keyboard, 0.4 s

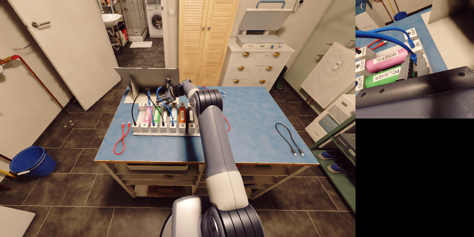R -128 586 698, -82 56 11, 12 -2 99, 12. Base. Camera 692, 0 74 68, 100 0 0

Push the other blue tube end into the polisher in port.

> a1 f6 s1 x12
